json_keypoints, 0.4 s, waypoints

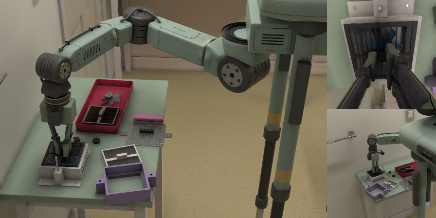R 714 141 804, 1 4 -100, -100 3 -1, 12. Base. Camera 328 1284 1690, 8 -84 -54, -100 -9 0
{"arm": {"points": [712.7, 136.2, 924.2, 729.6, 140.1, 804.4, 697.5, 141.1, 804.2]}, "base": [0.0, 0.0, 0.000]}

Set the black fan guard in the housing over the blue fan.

{"arm": {"points": [713.2, 131.9, 922.4, 728.6, 140.0, 802.8, 700.9, 140.9, 802.5]}}
